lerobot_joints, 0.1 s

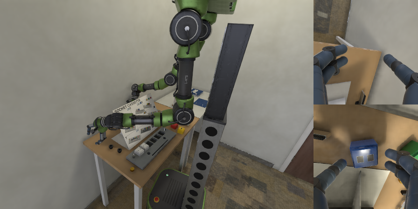R joints -2 20 51 -145 79 -103, 537 -161 857, -4 -11 -99, 11 -99 10, 66, tips 0 -42 145, 12 41 146, -12 41 146. L joints 21 -13 96 46 -19 122, 520 355 962, 48 14 -86, 87 -1 48, 62, tips 0 40 145, 12 -39 146, -12 -39 147. Torso joints 834. Base. Camera -80 851 1568, 34 -82 -46, -91 -41 6
{"right_j1.pos": -1.7, "right_j2.pos": 19.8, "right_j3.pos": 50.8, "right_j4.pos": -145.5, "right_j5.pos": 78.9, "right_j6.pos": -102.8, "right_grip.pos": 52, "right_thumb_x.pos": 0.0, "right_thumb_y.pos": -42.2, "right_thumb_z.pos": 145.2, "right_index_x.pos": 11.5, "right_index_y.pos": 40.6, "right_index_z.pos": 146.5, "right_middle_x.pos": -11.5, "right_middle_y.pos": 40.6, "right_middle_z.pos": 146.5, "left_j1.pos": 21.0, "left_j2.pos": -12.9, "left_j3.pos": 95.6, "left_j4.pos": 45.9, "left_j5.pos": -19.5, "left_j6.pos": 122.4, "left_grip.pos": 49, "left_thumb_x.pos": 0.0, "left_thumb_y.pos": 39.8, "left_thumb_z.pos": 145.1, "left_index_x.pos": 11.5, "left_index_y.pos": -39.2, "left_index_z.pos": 146.4, "left_middle_x.pos": -11.5, "left_middle_y.pos": -38.8, "left_middle_z.pos": 146.8, "t1.pos": 834.2, "forward.pos": 0.0, "left.pos": 0.0, "turn_left.pos": 0.0}

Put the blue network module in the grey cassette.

{"right_j1.pos": -1.7, "right_j2.pos": 22.0, "right_j3.pos": 44.0, "right_j4.pos": -144.9, "right_j5.pos": 75.1, "right_j6.pos": -105.7, "right_grip.pos": 52, "right_thumb_x.pos": 0.0, "right_thumb_y.pos": -42.4, "right_thumb_z.pos": 145.0, "right_index_x.pos": 11.5, "right_index_y.pos": 41.4, "right_index_z.pos": 146.4, "right_middle_x.pos": -11.5, "right_middle_y.pos": 41.4, "right_middle_z.pos": 146.4, "left_j1.pos": 21.0, "left_j2.pos": -12.9, "left_j3.pos": 95.7, "left_j4.pos": 45.9, "left_j5.pos": -19.5, "left_j6.pos": 122.4, "left_grip.pos": 49, "left_thumb_x.pos": 0.0, "left_thumb_y.pos": 40.1, "left_thumb_z.pos": 145.1, "left_index_x.pos": 11.5, "left_index_y.pos": -39.7, "left_index_z.pos": 146.3, "left_middle_x.pos": -11.5, "left_middle_y.pos": -39.6, "left_middle_z.pos": 146.7, "t1.pos": 834.2, "forward.pos": 0.1, "left.pos": 0.0, "turn_left.pos": 0.0}
